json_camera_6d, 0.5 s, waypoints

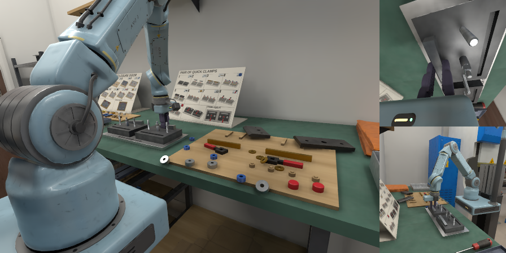R -107 -6 815, 6 96 28, -56 26 -78, 15. Base. Camera 267, -6 -96 -28
{"arm": {"position": [-0.107, -0.006, 0.815], "rotation": [0.824, 0.106, -0.556, -0.563, 0.264, -0.784], "gripper": 0.015}, "base": [0.000, 0.000, 0.000]}

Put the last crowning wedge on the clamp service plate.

{"arm": {"position": [-0.107, -0.005, 0.816], "rotation": [0.824, 0.105, -0.557, -0.563, 0.265, -0.783], "gripper": 0.030}, "base": [0.000, 0.000, 0.000]}
